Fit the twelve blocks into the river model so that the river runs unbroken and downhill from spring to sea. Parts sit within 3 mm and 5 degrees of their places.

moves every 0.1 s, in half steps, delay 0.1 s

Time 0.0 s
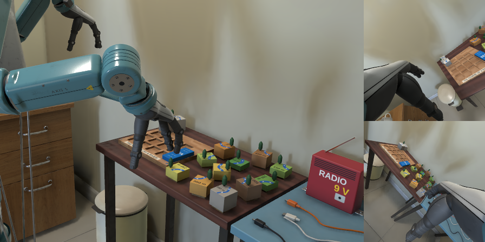C519 R492586432500600500563500578096t515488623i521606624m504606625e409548413 L423553573500600500437500422096t515512623i521394624m504394625e355554559

hold
Rm500498500
Ri498500500m500481499
Ri496500500m500456485
Ri495500500m501446462
Rm502460457
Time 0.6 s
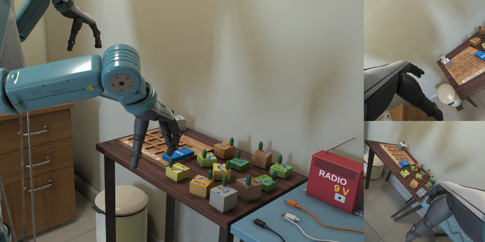C519 R492586432500600500563500578080t515488623i517606624m504560608e409548413 L423553573500600500437500422096t515512623i521394624m504394625e355554559

Ri498500500m502483470
hold
Rm500499494
Rm500500495
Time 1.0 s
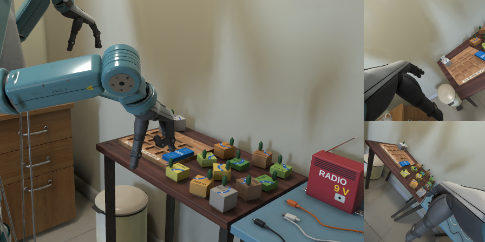C519 R492586432500600500563500578072t515488623i516605624m506543578e409548413 L423553573500600500437500422096t515512623i521394624m504394625e355554559

B505498499
B517493497
B529488495
B534486494
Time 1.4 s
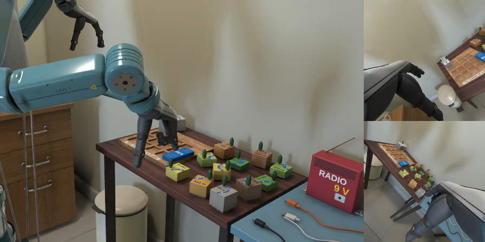C519 R497585434500600500564500577072t515488623i516605624m506544574e415548416 L430553576500600500436500423096t515512623i521394624m504394625e362554562

B529488494
B515494497
hold
hold
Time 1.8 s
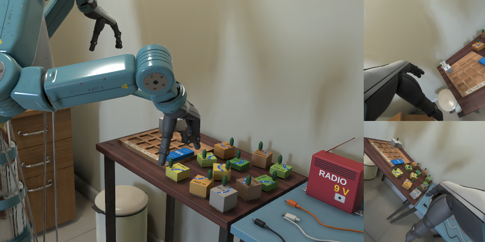C519 R505586437500600500564500576072t515488623i516606624m506544574e422548419 L439553580500600500436500424096t515512623i521394624m504394625e370554567

hold
hold
hold
hold
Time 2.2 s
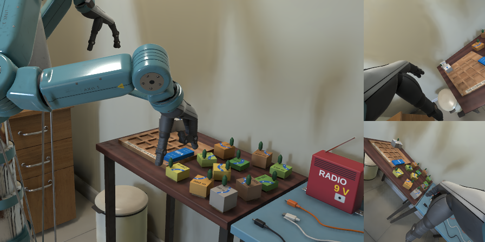C519 R504586437500600500564500576072t515488623i516606624m506544574e421548419 L438553579500600500436500424096t515512623i521394624m504394625e370554566

hold
hold
hold
hold
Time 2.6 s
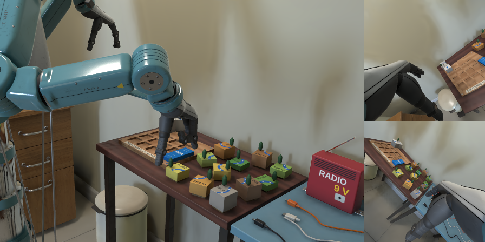C519 R504586437500600500564500576072t515488623i516606624m506544574e421548419 L438553579500600500436500424096t515512623i521394624m504394625e370554566

R502502508502500501500
R506508523505500503500
R511514541507500507500
R513518559511502509500
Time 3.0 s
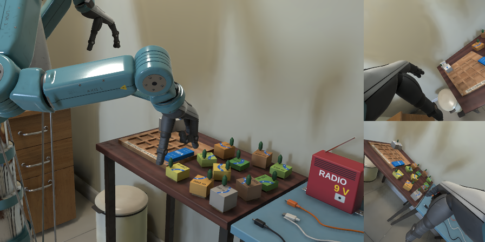C519 R505587442497600503564500576072t515488623i516606624m506544574e424550420 L438553579500600500436500424096t515512623i521394624m504394625e370554566

R515520578513502513500
R519522594513500516500
R520520610515500517500
R520516624514500519500
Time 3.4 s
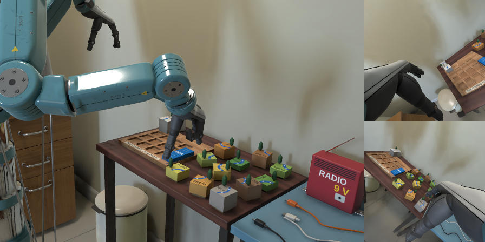C519 R509592462486598513565499576072t515488623i516606624m506544574e432554426 L438553579500600500436500424096t515512623i521394624m504394625e370554566

R521510634513500521500
R521502641510500521500
R518496646507500522500e571508559
R515490647504500519500e574500559
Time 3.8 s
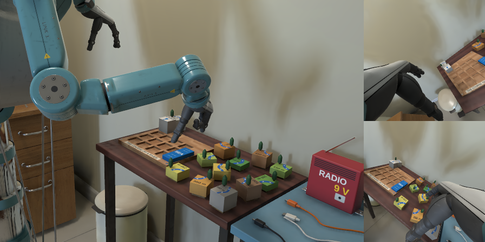C519 R512592492471594519565505576072t515488623i516606624m506544574e447557438 L438553579500600500436500424096t515512623i521394624m504394625e370554566

R514482641498502518500e575492560
R511476635493504514500e576484563
R512472626491506511500e574476562
R517470612488508507500e571468559
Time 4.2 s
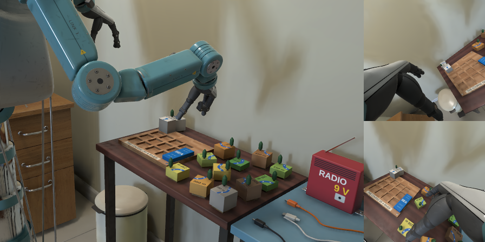C519 R515588520461591516565516574072t515488623i516606624m506544574e463553451 L438553579500600500436500424096t515512623i521394624m504394625e370554566

R521468598483512503500e570460557
R527466583481518499500e567454552
R532464567480522494500e559450544
R540464551481524489500e554444538
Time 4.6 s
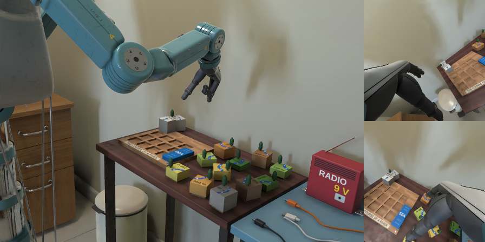C519 R520581538462592508573525563072t515488623i516606624m506544574e477544463 L438553579500600500436500424096t515512623i521394624m504394625e370554566

R548464537483528486500e549442531
R554464524485530483500e544442524
R557462512486532481500e539442521
R562460501487532479500e534444518
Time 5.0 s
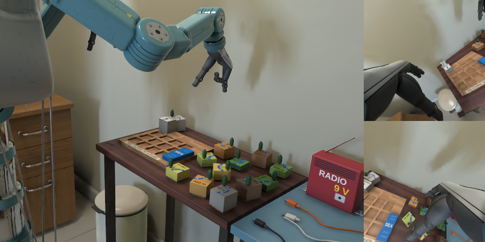C519 R532573543474596503588523543072t515488623i516606624m506544574e487531469 L438553579500600500436500424096t515512623i521394624m504394625e370554566

R563460492489532481500e528446512
R560462485492530480500e524450507
R557462483496528481500e519456503
R552464480498526482500e514462500
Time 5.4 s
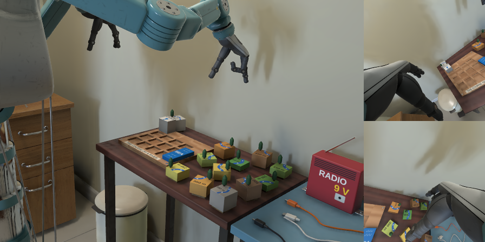C519 R546565541488599501597511520072t515488623i516606624m506544574e492521471 L438553579500600500436500424096t515512623i521394624m504394625e370554566

R545468480497522483500e512468501
R537474481497518486500e510474499
R527480484498514492500e507480500
R519486489499508494500e504486501
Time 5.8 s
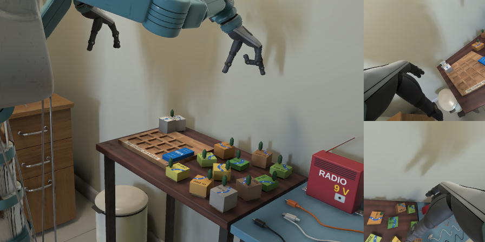C519 R554559537498600500600502506072t515488623i516606624m506544574e494515471 L438553579500600500436500424096t515512623i521394624m504394625e370554566

R509492494501504496500
hold
R500500500
hold
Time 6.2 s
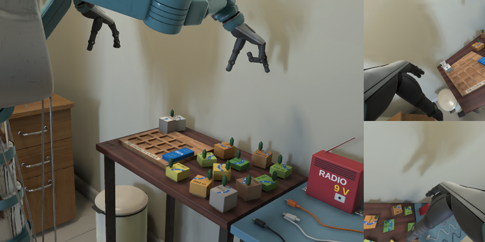C519 R556558536500600501600500505072t515488623i516606624m506544574e494514470 L438553579500600500436500424096t515512623i521394624m504394625e370554566

hold
R500500500500502500500t500504501i500496501 L497498505
R500500500500504500500t500510501i500491501 L488496514
R500500500498506499500t500511501i500488501 L472490534e490508493
R500500500498510499500t500513500i500487500 L455486557e488514482
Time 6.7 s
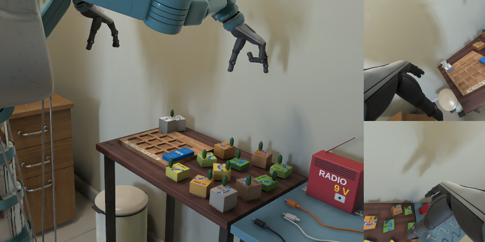C519 R556558536500600500600500502058t515497624i516596625m506544574e494514471 L435552583500600500436500424096t515512623i521394624m504394625e368555566

R499500502500516500500t500512500i500488500 L458488552e491510484
R499500502500518500500t500505500i500494500 L478494526e494504494
R500500500500512500500t500506500i500496500 L496498507e499500497
Rt500509500i500492500m500500499
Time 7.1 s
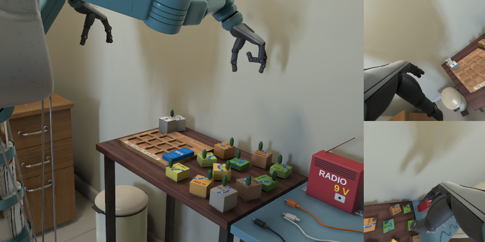C519 R555558536500600500600500491042t515507624i516585625m506544574e494514474 L430550590500600500435500424096t515512623i521394624m504394625e367556564

R500500500500502500500t500502500i500498500m500500501
Rt500505500i500495500m500500499
Rt500498500i500503500m500500501
hold
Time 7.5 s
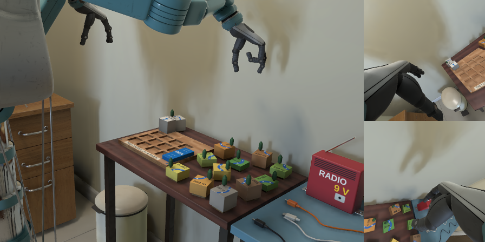C519 R555558536500600500600500490034t515513624i516580625m506544574e494514474 L430550590500600500436500424096t515512623i521394624m504394625e367556564

R500506500 L500506500
R500516500e498524503 L500514500e502516494
R500526500e498542503 L500526500e506528494
R500536500499500502500e499552504 L502538501499500502500e506538499
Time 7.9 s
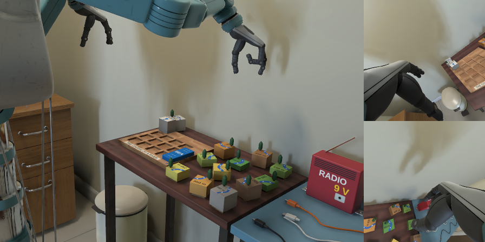C519 R555561536500600500600500490038t515510624i516583625m506543575e494519474 L430554590500600500436500424096t515512623i521394624m504394625e367559563

R503540499e499554504 L502548504e502542501
R500550500e498560503 L502558504499500502500e497548501
R500556500e498562503 L501564503496500502500e494550498
R499550502e499556502 L502558501e497548501
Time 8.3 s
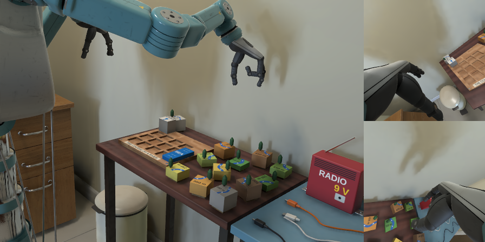C519 R556572536500600500600500490038t515510624i516583625m506543575e494531475 L430565590498600498436498424096t515512623i521394624m504394625e367569563

R500544500e502552501 L503552502499500502500e501546503
R500542500e502552501 L503550502499500502500e503546502
R500544500e502552501 L501552503e502546501
R500540500e503550502 L501550503497500501500e503546502
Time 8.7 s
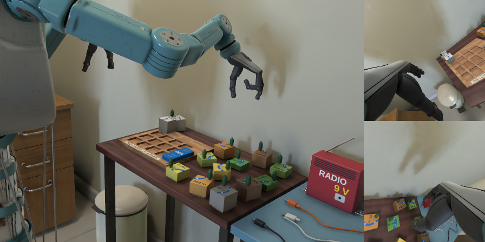C519 R555581536500600500600500490038t515510624i516583625m506543575e494543475 L431577591497600497436496424096t515512623i521394624m504394625e367579563

R500542500e504550501 L503552502496500502500e503546502
R500546500e502552501 L503556502e503546502
R500544500e503552502 L503554502498500503500e502546501
R500540500e503550502 L501550503498500503500e503544502
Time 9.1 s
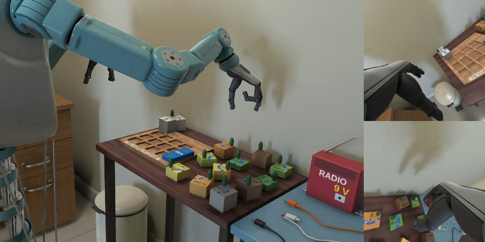C519 R556591536500600500600500490038t515510624i516583625m506543575e494554475 L431588591496600495436493424096t515512623i521394624m504394625e367589564

R502540501e503550502 L502552504496500502500e503544502
R500542500e504550501 L502554504e502546504
R500542500e504550501 L503556502498500503500e502548504
R500542500e504552501 L502556501498500503500e503546502
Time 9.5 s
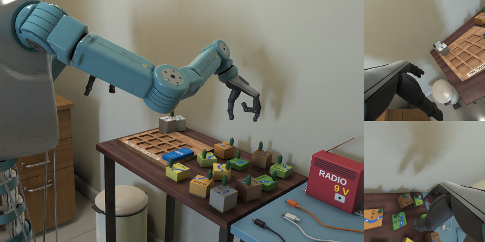C519 R556599536500600500600500490038t515510624i516583625m506543575e495564475 L432600592494600493436491424096t515512623i521394624m504394625e368599565

R500542500e503552502 L502554501496500502500e503546502
R500542500e503552502 L502556504496500502500e502548501
R500542500e503552502 L502558504496500502500e501548503
R500542500e503552502 L503558502498500503500e501548503
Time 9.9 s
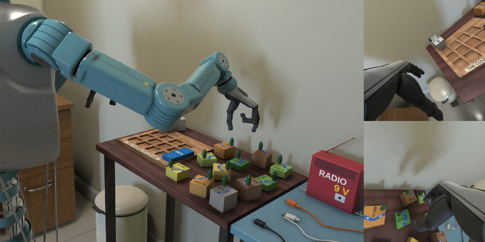C519 R556608536500600500600500490038t515510624i516583625m506543575e496575475 L432612592492599490436487424096t515512623i521394624m504394625e368609565

R500540500e503552502 L503556502498500503500e503546502
R500538500e503552502 L502554504496500502500e503546502
R500536500e503554502 L501552503496500502500e505546503
R500530500e505552503 L502544501496500502500e510544507
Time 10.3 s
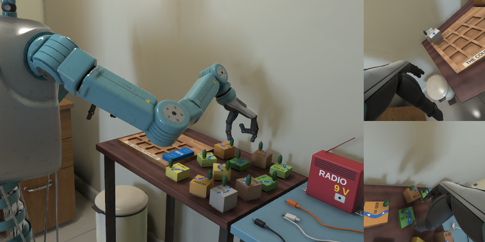C519 R556616536500600500600500490038t515510624i516583625m506543575e497587476 L432623593490599488436484424096t515512623i521394624m504394625e369619565

R498522499e502544504 L502532501e510534507
Re499528504 L502518501499500502500e505518503
hold
L498502499
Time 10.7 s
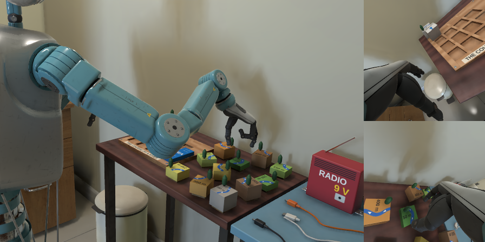C519 R555619536500600500600500490038t515510624i516583625m506543575e497593477 L433628593489599487437483425096t515512623i521394624m504394625e370623566

hold
hold
hold
R500502500500504500500
R500502500500510500500
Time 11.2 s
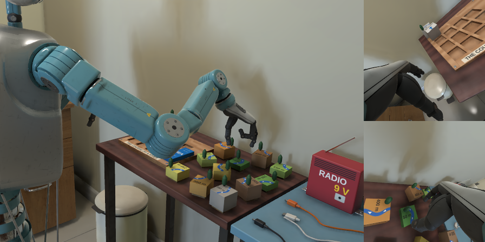C519 R555619536500600500600500490038t515510624i516583625m506543575e497593477 L432628593489599487437483425096t515512623i521394624m504394625e370623566

R502500501500524500500
R502500501500540500500
R500502500500556500500
R500502500500564500500
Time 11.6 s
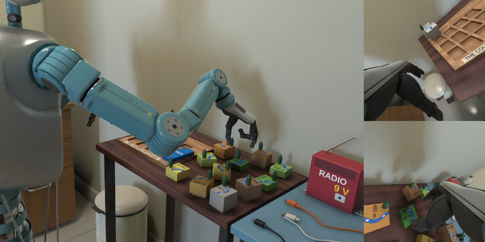C519 R556619536500600500595500468038t515510624i516583625m506543575e497593485 L432628593489599487437483425096t515512623i521394624m504394625e370623566

R500500500500562500500
R501500503500550500500
R500502500498532499500
R500506500498516499500
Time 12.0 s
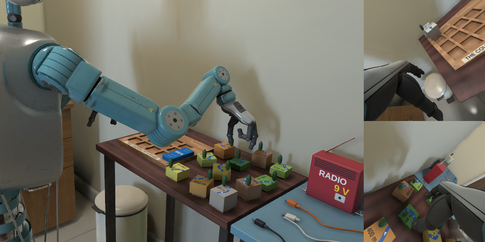C519 R556619536500600501575501433038t515510624i516583625m506543575e496592496 L432628593489599487437483425096t515512623i521394624m504394625e370623566

R500504500500506500500
R500502500500502500500
hold
hold
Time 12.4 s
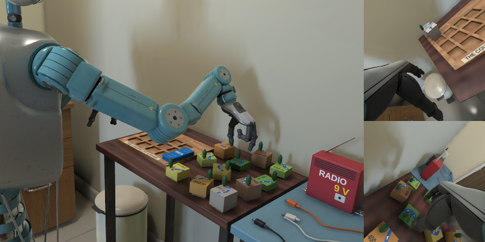C519 R556620536500600500571500430038t515510624i516583625m506543575e496592497 L432628593489598487437483425096t515512623i521394624m504394625e370623566

R500506500
R500516500
R500534500
R499550502
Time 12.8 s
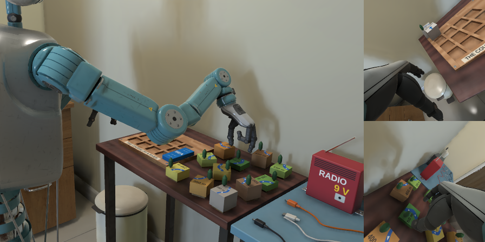C519 R556623536500600500571500430038t515510624i516583625m506543575e495593497 L432628593489598487437483425096t515512623i521394624m504394625e370623566

R499560502
R500558500t500503500i500497500
R500542500t500505500i500495500
R500524500t500505500i500495500
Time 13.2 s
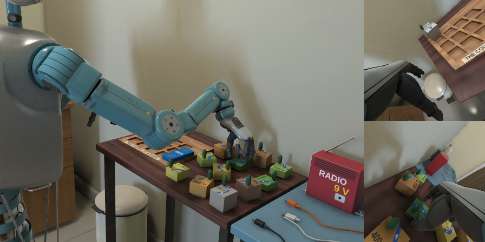C519 R556634536500600500571500430035t515512624i516581625m506543575e493597497 L432628593489598487437483425096t515512623i521394624m504394625e370623566

R500510500t500504500i500495500
Rt500499500i499500500
Rt500505500i500494500m500500498
Rt501512499i501489499m500500497
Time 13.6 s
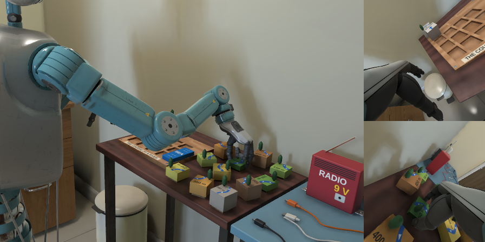C519 R556636536500600500571500430032t515514625i515578625m506544574e492597497 L432628593489598487437483425096t515512623i521394624m504394625e370623566

Rt501516498i502485498m500500497
R500492500m500500497
R497480501500498500500t501517497i501483497m500500497
R488452504500492500500m500500497
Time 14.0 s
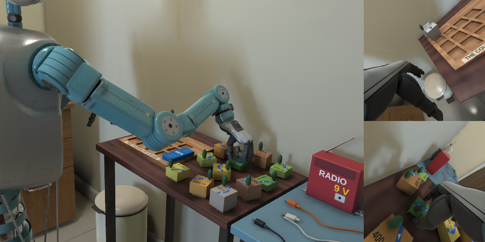C519 R555634536500600500572500430030t515516624i516577625m506544570e493597496 L432628593489598487437483425096t515512623i521394624m504394625e370623566

R475430505500484500500m500500497
R464430510501474498500m500500497e520482463
R456446512500468500500e536456440
R453458509499468502500m500500497e539444437
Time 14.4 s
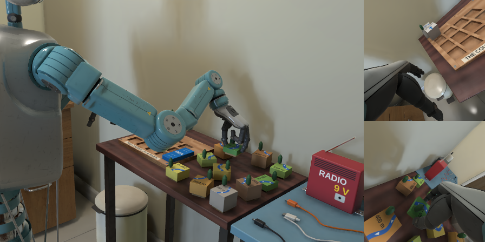C519 R549621538501600500583499444030t515516624i515577625m506544567e497593489 L432628593489598487437483425096t515512623i521394624m504394625e370624566

R440468510499460502500e528454440
R417480517499444502500e511476440
R400490520501432503500t500516497m500501498
R395498521501428503500
